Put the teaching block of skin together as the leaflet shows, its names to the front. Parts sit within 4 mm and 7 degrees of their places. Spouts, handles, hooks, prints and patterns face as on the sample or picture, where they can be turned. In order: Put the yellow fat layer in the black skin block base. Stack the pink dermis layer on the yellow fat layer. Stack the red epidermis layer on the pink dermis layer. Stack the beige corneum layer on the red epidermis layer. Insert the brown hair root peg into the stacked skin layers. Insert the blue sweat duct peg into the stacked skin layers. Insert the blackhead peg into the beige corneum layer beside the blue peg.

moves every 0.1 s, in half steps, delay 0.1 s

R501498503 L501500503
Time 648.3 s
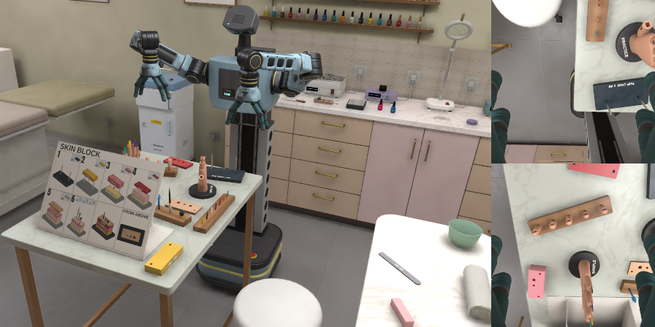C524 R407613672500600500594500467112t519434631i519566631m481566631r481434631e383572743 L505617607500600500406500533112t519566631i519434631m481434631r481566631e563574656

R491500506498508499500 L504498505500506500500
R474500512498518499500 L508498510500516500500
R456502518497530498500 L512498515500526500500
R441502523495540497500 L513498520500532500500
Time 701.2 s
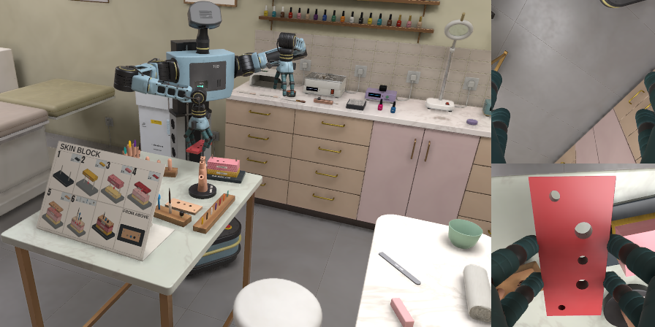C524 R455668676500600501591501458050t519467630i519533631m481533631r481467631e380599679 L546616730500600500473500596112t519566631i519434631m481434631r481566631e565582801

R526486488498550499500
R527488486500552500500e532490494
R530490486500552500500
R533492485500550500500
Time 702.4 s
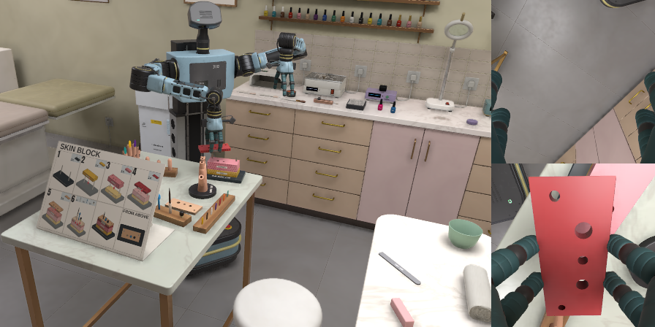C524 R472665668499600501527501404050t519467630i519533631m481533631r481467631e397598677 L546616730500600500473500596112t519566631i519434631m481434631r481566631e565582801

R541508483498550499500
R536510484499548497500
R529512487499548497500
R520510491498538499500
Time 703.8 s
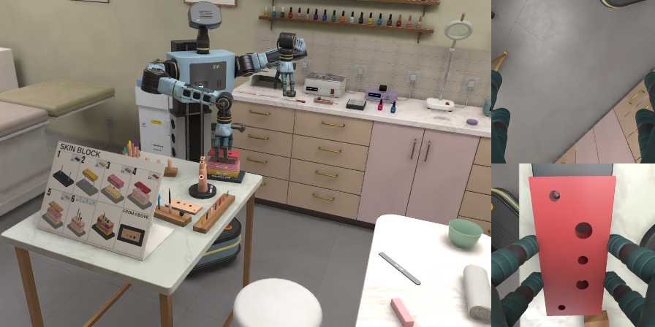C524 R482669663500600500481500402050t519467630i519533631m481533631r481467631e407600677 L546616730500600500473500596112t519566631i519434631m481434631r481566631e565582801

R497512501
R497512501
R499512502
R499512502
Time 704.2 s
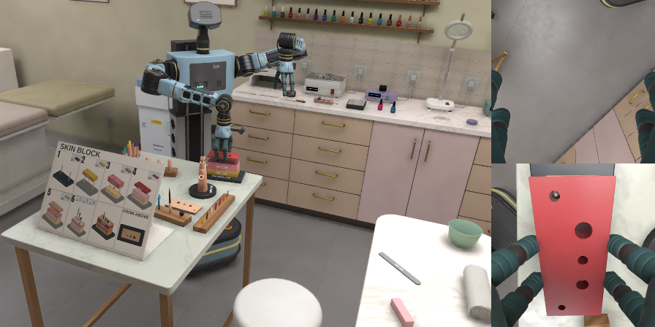C524 R481672663500600500481500402050t519467630i519533631m481533631r481467631e407601677 L546616730500600500473500596112t519566631i519434631m481434631r481566631e565582801

R499512502
R498512503e504502500
R498510503e504502500
R498510503e504504500
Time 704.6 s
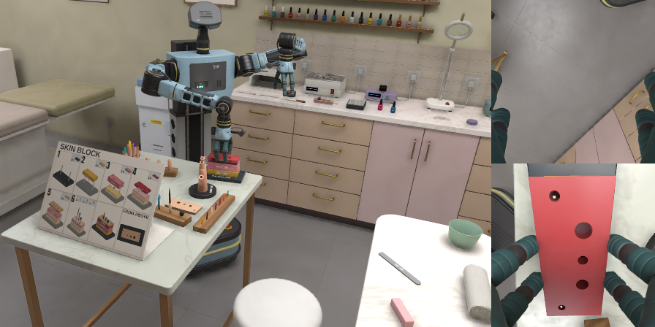C524 R482674663500600500481500402050t519467630i519533631m481533631r481467631e408602677 L546616730500600500473500596112t519566631i519434631m481434631r481566631e565582801

R497512501e504506500
R497510501e504504500
hold
hold
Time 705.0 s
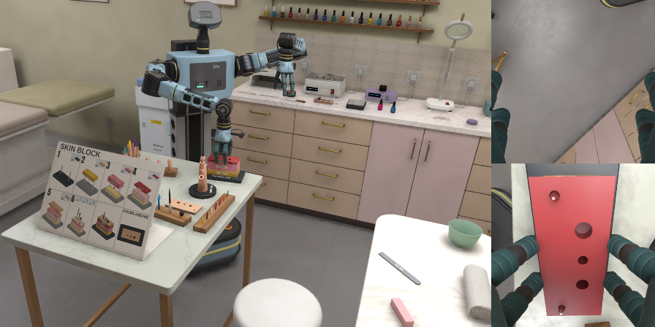C524 R482676663500600500481500402050t519467630i519533631m481533631r481467631e408602677 L546616730500600500473500596112t519566631i519434631m481434631r481566631e565582801

hold
Rt500510499i500483497m500483497r500517497
Rt500503499i500494499m500494499r500506499
Rt500499500i500501500m500501500r500499500
Rt500497500i500503500m500503500r500497500
Rt500495500i500505500m500505500r500495500
Rt500491500i500509500m500509500r500491500
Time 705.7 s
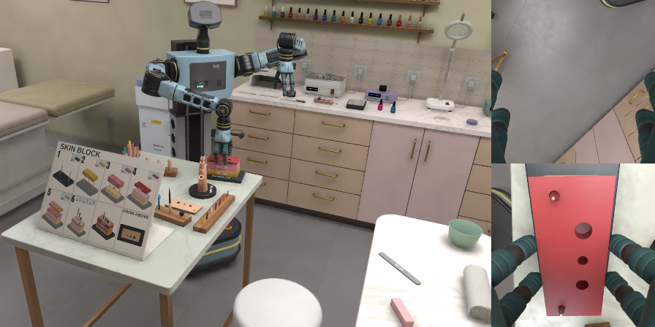C524 R481676663500600500481500402055t519464630i519536631m481536631r481464631e408602677 L546616730500600500473500596112t519566631i519434631m481434631r481566631e565582801

R499500502t500493500
Ri500505500m500505500r500495500
hold
Rt500500501
hold
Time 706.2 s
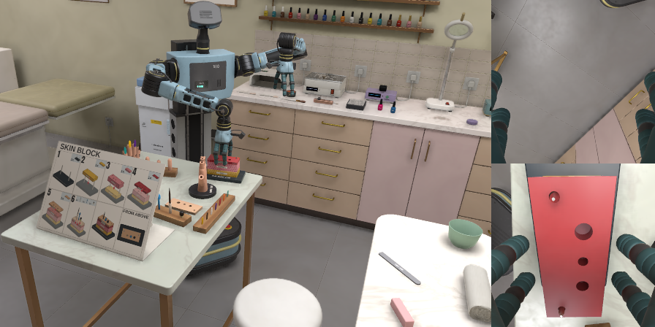C524 R482676663500600500481500402070t519457631i519543631m481543631r481457631e408602677 L546616730500600500473500596112t519566631i519434631m481434631r481566631e565582801

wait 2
R497480501i500499500m500499500r500501500
R494460501t500504500i500493500m500493500r500507500
R481432500500502500500t500502500i500498500m500498500r500502500
R462416500502504501500t500505500i500491500m500491500r500509500
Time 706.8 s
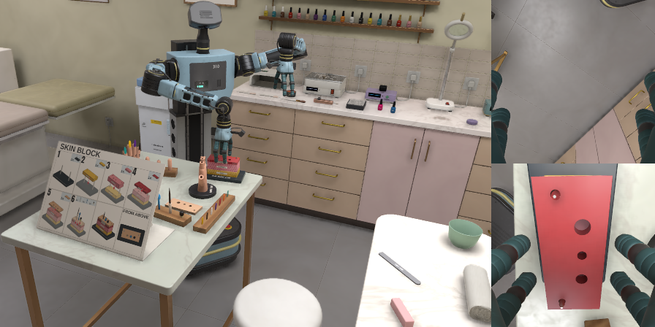C524 R481673663500600500481500402066t519459631i519540631m481540631r481460631e408601677 L546616730500600500473500596112t519566631i519434631m481434631r481566631e565582801

R430416499502510501500t500500499i500501500m500501500r500499500
R403426497502514501500t500499500i500502500m500502500r500498500e404468504
R382438493500518500500t500498500e388472510
R374448488500520500500e383482517
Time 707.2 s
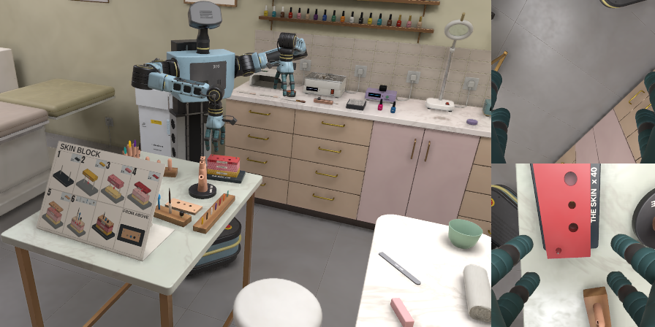C524 R470660663500600500476500403064t519459631i519539631m481540631r481461631e398596677 L546616730500600500473500596112t519566631i519434631m481434631r481566631e565582801

R370456483502522501500e384490524
R369462476502522501500
R370468471502522501500
R370474467501522503500
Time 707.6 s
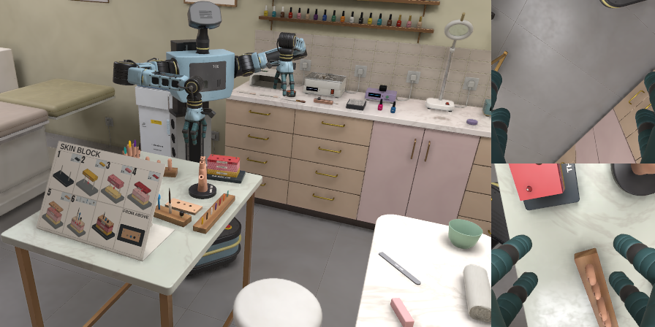C524 R450653660501600500465500406066t519459631i519541631m481541631r481459631e378594681 L546616730500600500473500596112t519566631i519434631m481434631r481566631e565582801

R376476465501520503500
R383478468501520503500
R405482474501516503500
R430488480499512502500
